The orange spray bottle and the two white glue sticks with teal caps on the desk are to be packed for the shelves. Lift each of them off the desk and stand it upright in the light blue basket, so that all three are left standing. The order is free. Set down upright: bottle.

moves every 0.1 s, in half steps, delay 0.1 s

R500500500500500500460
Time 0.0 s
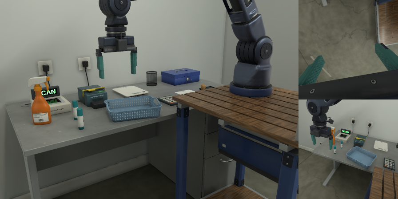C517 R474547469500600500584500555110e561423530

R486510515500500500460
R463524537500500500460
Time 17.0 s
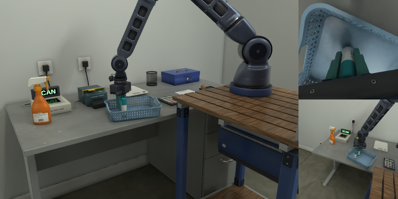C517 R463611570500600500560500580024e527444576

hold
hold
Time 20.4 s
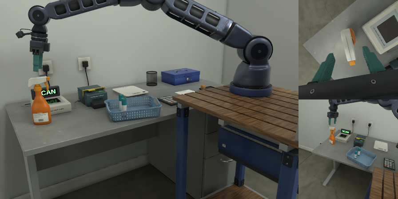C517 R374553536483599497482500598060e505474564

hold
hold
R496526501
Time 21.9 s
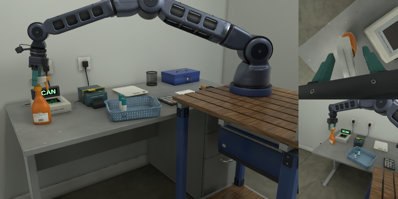C517 R371570537483598497482500598060e501484564

hold
R502500499500500500460
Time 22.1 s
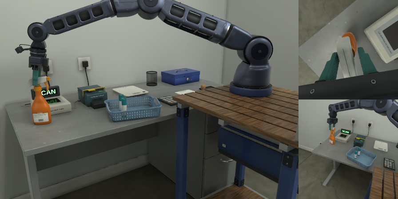C517 R371570537483598497482500598031e501484564

hold
hold
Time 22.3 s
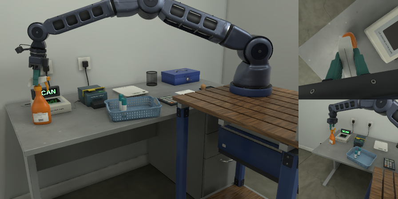C517 R371570536483598497482500598024e501484564

hold
hold
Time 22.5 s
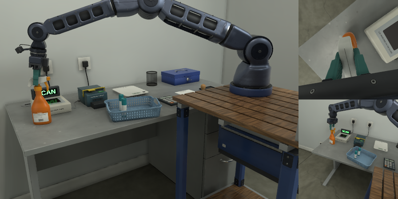C517 R371570537483598497482500598024e501484564

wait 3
R500460500
R501418502
R503376500
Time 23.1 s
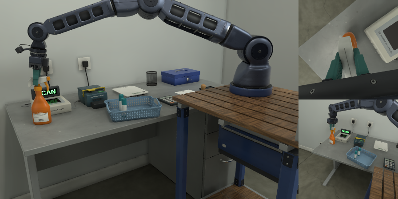C517 R371569537483599497482500598024e501484564

R510362502
R532370509
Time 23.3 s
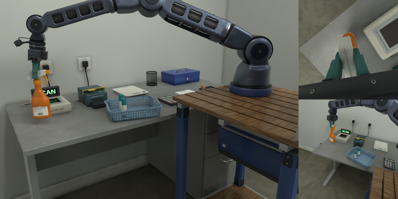C517 R372560537484599497482500598024e502481563

R561386516
R593420525e582368546
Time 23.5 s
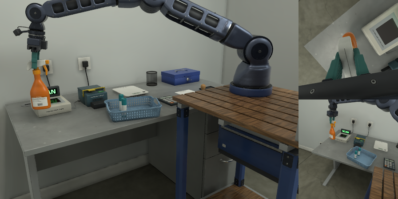C517 R373548537483599497482500598024e505475563

R614450531
R628476535
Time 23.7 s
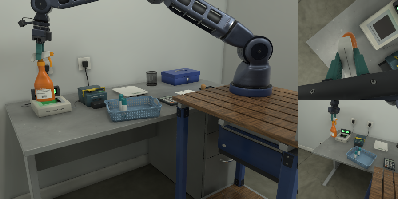C517 R380540539483598497482500598024e511464567

R633488536
R633494536
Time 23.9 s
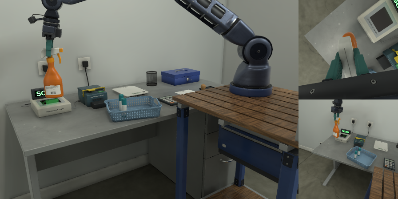C517 R393538543482598497482500598024e525447573

R633496536
R633496536
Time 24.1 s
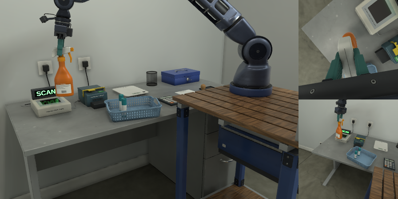C517 R405538546482598497482500598024e533439576

R635496537
R633496536
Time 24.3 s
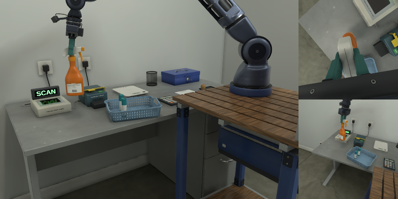C517 R413538548482598497482500598024e538435577

R632496537
R633496536
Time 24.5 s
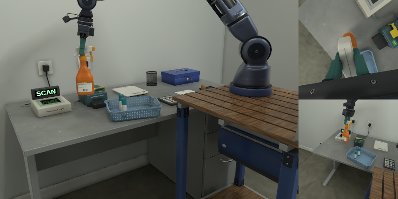C517 R425538551482598497482500598024e546428578

R633494536
R633494536
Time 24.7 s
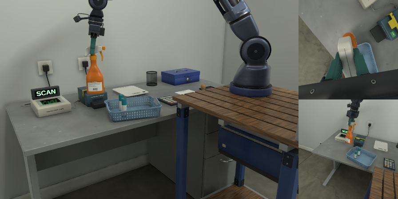C517 R439538555482598497482500598024e560419580

R632496537
R632498537
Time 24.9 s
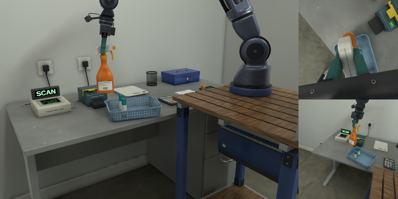C517 R448538558482598497482500598024e565417580

R632498537
R632502534
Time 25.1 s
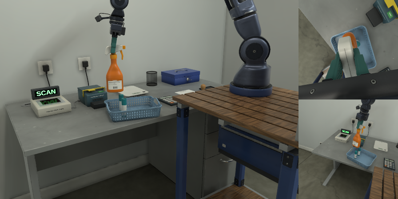C517 R459538561482598497482500598024e574413579

R627508534
R607522529
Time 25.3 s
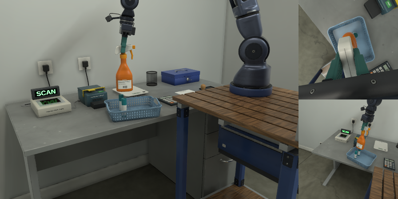C517 R474539565482598497482500598024e588408577

R583532523
R550526515
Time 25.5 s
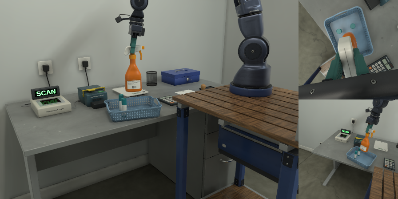C517 R481540567482598497482500598024e591407576

R524512506
hold
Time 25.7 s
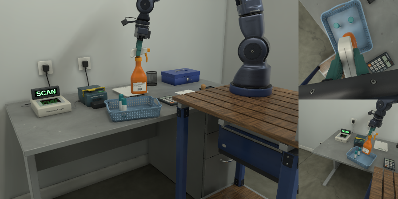C517 R486543568482598497482500598024e593406575

hold
hold
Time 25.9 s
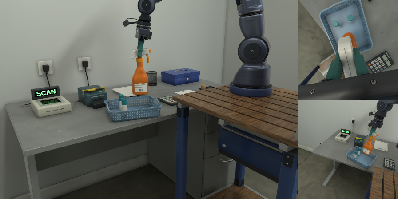C517 R487544568483598497482500598024e594406575

R500524500
R500554503
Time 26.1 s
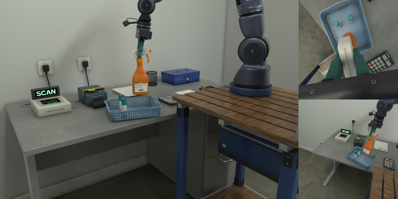C517 R487544568483598497482500598024e594406575

R500582503
R501590502
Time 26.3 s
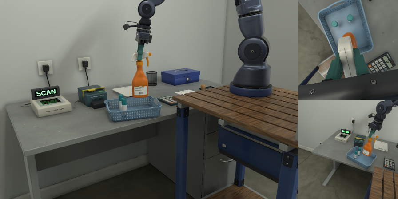C517 R487552569482598497482500598024e588407578

R502586499
R502576499
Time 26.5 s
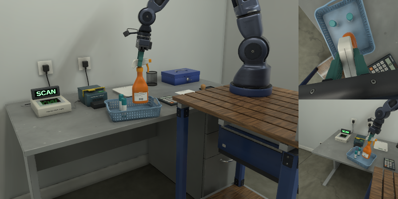C517 R487558569482598497482500598024e585408579

R502558499
R500542500
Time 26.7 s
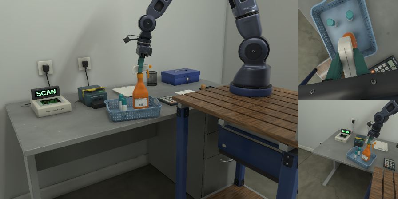C517 R487566569482598497482500598024e577412581

R501526502
R500512500
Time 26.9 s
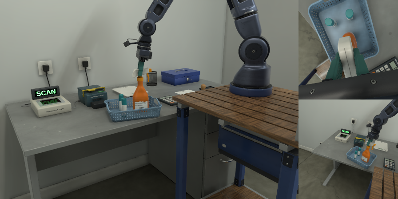C517 R487568569483598497482500598024e575412581

R502504499
hold
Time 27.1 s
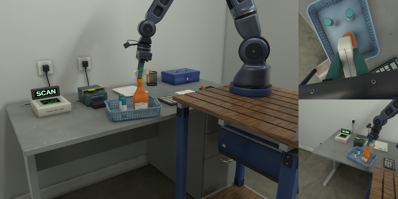C517 R487569569483598497482500598024e574413581

hold
R500496500
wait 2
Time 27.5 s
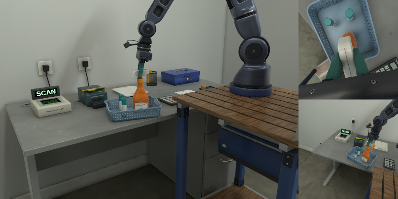C517 R487569569483598497482500598024e574413581

hold
R500500500500500500536
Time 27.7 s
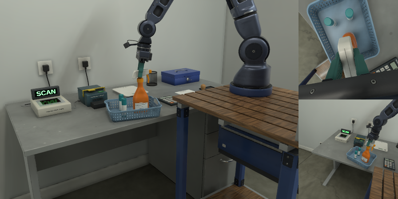C517 R487569569483598497482500598024e574413581

hold
hold
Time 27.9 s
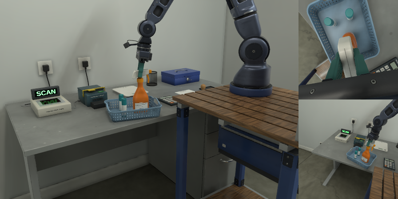C517 R487569569483598497482500598026e574413581

hold
hold
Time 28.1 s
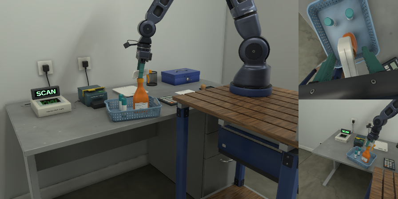C517 R487569569483598497482500598060e574413581

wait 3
R500470500500500500540
R502438499500500500540
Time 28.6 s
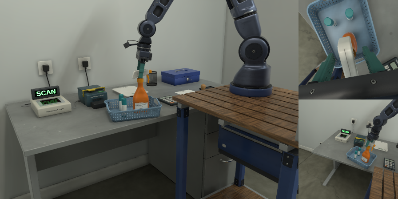C517 R487569569483598497482500598060e574413581

R504408499500500500540
R513398500500500500540
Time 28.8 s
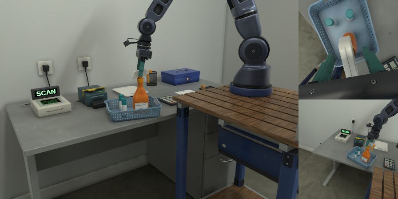C517 R487565569483598497482500598066e577411581

R536404498500500500523
R561418498
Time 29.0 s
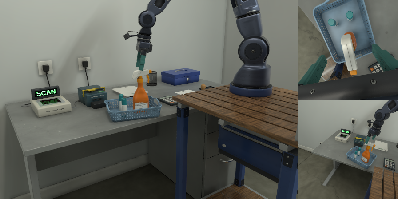C517 R488556569483598497482500598106e585409579

R584440496
R592456497
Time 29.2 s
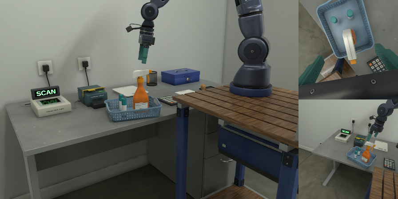C517 R492549569483598497482500598110e594406576

R587472497
R571480497
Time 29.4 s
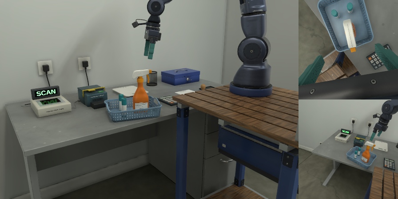C517 R500544568483598497482500598110e604403571

R544488499
R521494500
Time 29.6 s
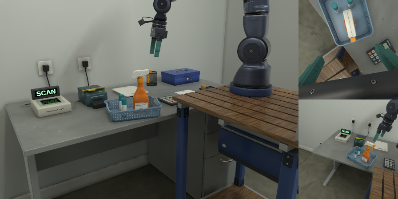C517 R507543568482598497482500598110e612402567

hold
hold
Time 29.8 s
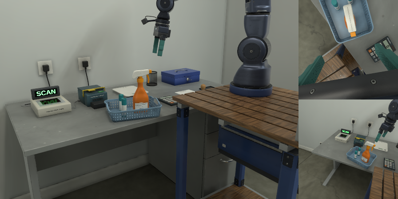C517 R509542568483598497482500598110e614402565

hold
hold
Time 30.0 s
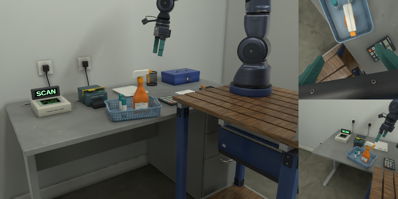C517 R510542568483598497482500598110e614402565

hold
hold
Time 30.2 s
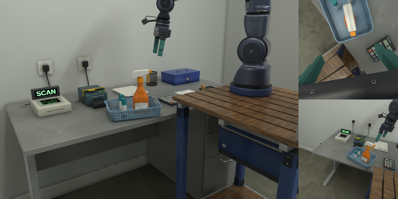C517 R510542568483598497482500598110e614402565

hold
hold
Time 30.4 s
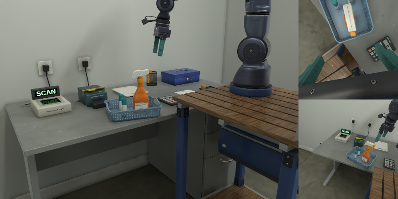C517 R510542568483598497482500598110e614402565

hold
hold
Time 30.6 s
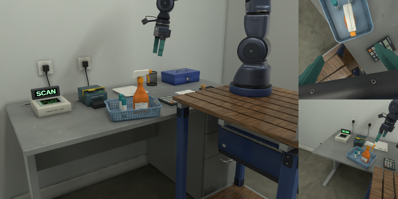C517 R510542568483598497482500598110e614402565

done
